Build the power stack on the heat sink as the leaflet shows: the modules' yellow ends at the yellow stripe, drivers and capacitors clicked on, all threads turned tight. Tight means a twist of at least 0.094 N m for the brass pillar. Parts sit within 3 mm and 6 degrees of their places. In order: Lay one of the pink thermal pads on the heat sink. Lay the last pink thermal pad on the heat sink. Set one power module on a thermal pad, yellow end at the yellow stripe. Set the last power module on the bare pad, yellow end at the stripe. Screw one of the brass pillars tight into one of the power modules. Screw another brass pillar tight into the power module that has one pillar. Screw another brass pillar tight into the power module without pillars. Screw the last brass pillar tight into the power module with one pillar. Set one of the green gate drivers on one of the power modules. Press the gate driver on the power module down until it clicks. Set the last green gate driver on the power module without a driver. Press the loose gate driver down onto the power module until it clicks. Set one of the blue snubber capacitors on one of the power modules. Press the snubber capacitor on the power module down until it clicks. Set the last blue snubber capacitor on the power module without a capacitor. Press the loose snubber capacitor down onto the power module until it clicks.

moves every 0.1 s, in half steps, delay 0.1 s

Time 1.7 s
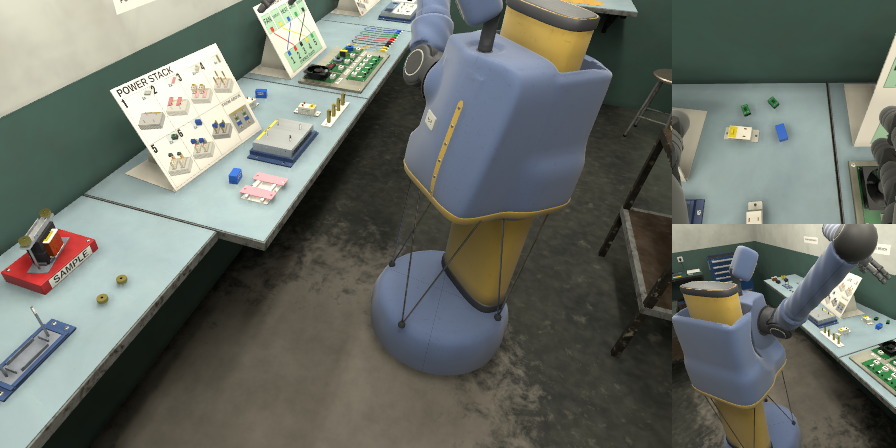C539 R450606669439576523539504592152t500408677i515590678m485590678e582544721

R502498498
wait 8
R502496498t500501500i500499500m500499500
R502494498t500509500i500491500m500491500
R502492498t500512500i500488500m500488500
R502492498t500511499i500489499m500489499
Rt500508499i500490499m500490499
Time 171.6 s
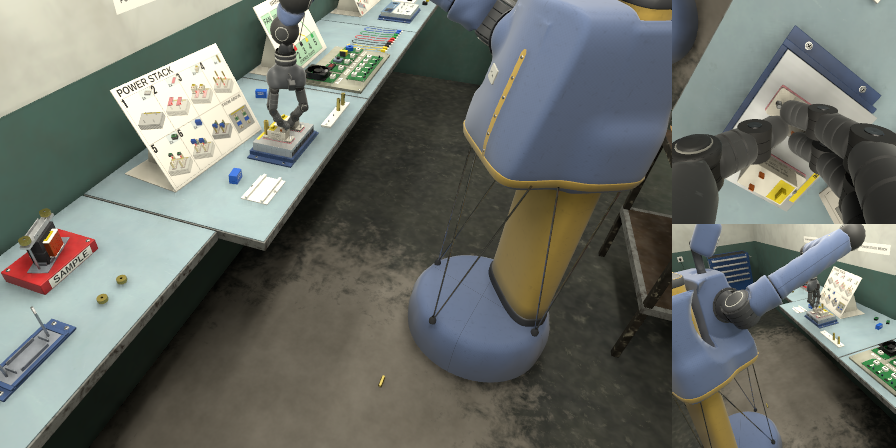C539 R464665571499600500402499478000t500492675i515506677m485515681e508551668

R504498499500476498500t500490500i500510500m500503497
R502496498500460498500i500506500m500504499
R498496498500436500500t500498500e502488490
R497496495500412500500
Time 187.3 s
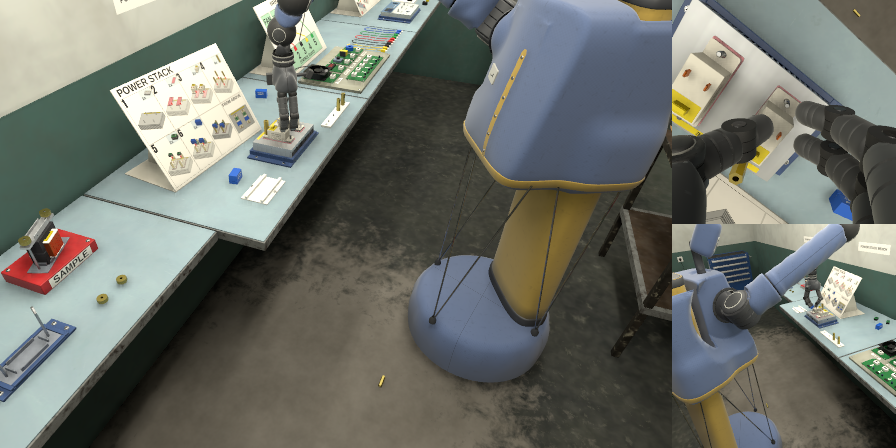C539 R463665570500600500535500406017t500479677i515519678m485520678e510542662

R505498495500426500500
R503498494500450500500
hold
R502498498500494502500
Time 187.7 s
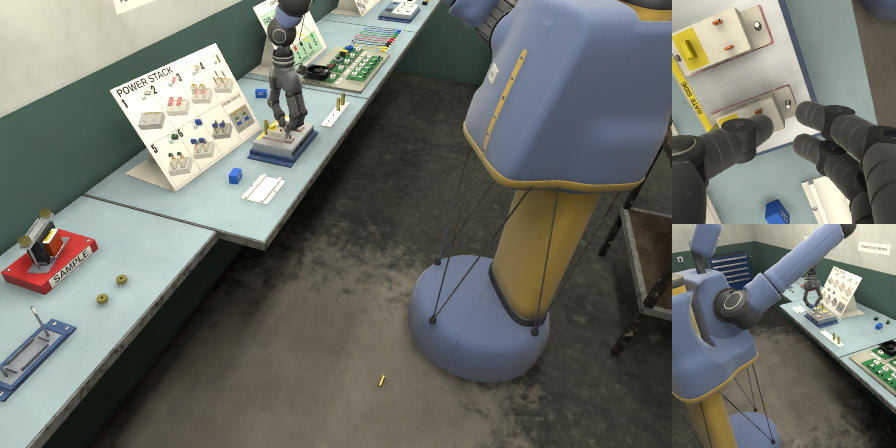C539 R463665569500600500572500431017t500479677i515519678m485519678e511538659

hold
hold
R502496498500504500500t500505500i500496500m500495500
R502498498500508500500
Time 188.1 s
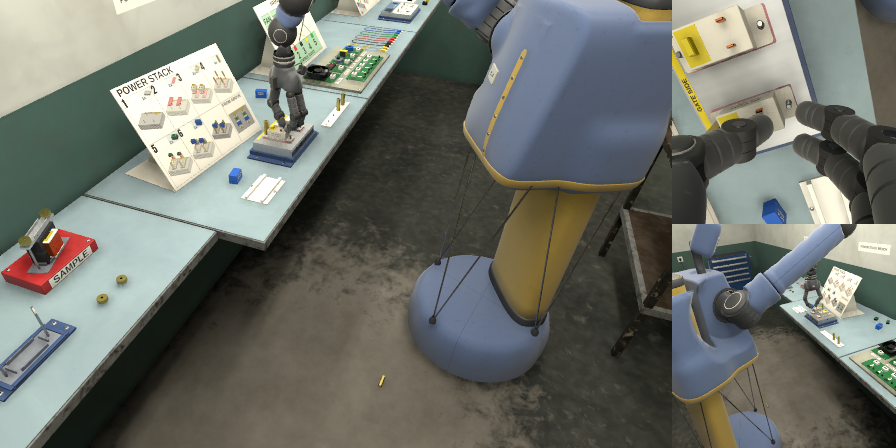C539 R463666569500600500574500433017t500480677i515519678m485519678e512538659

R502498498500508500500t500505500i500495500m500495500
R502498500500508500500t500505500i500495500m500495500
R502498500500510500500t500505500i500495500m500495500
R502498498500512500500t500505500i500495500m500495500
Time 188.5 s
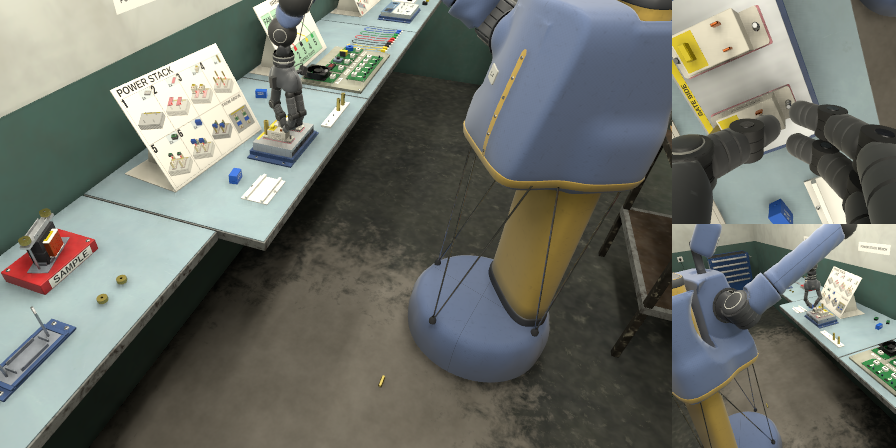C539 R463666569500600500570500428004t500486677i515513678m485512678e511539660

R500498498500514500500t500505500i500495500m500495500
R500498498500516500500t500503499i500498499m500498499e496504499
R502500500500520500500t500511495i500492496m500491496
R502498500500528500500t500520490i500485493m500484493
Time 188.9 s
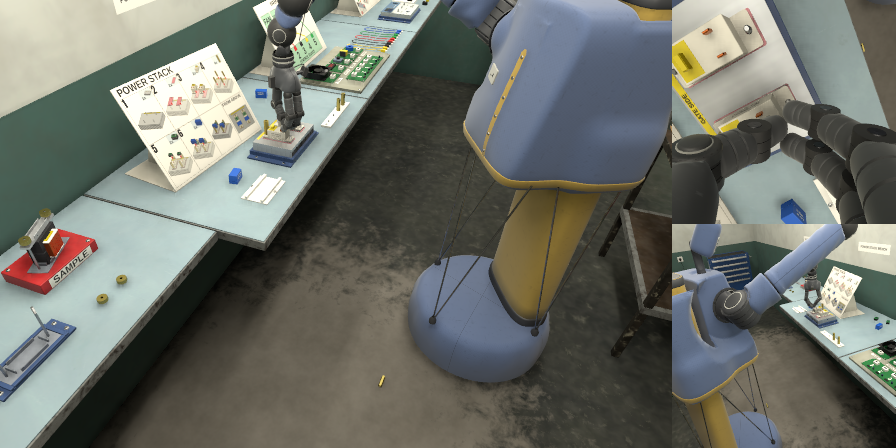C539 R463666569500600500562500421000t500492676i515508677m485507678e511540660

R502498502500546500500t500525485i500480490m500479490
R502498502502560500500t500518490i500485494m500485493e493520507
R502498502502558500500t500512493i500491496m500490495
R502496500500548500500t500506497i500496499m500495498
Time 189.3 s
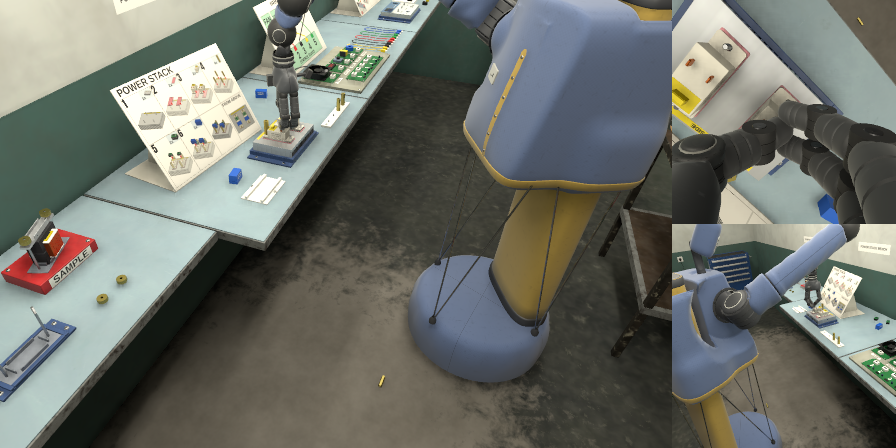C539 R463666570500600500531500405000t500496674i515505676m485504677e510542662

R502496500500542500500t500500499i500501500m500499500
R502498500500538500500t500497501i500503501m500502501e495510505
R502498500500524500500
Rt500499500
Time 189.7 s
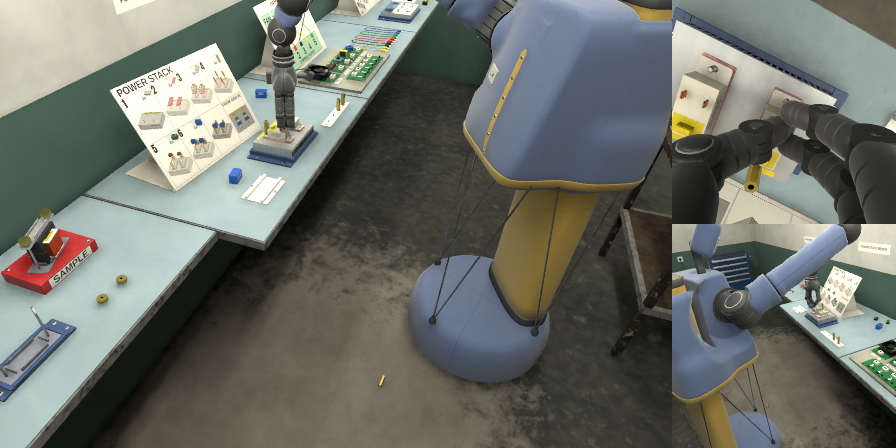C539 R463666570500600500502500400000t500493675i515506677m485506677e509544663

hold
hold
R502498498500514500500
R502498498500530500500i500499500
R504498501502542500500t500501500
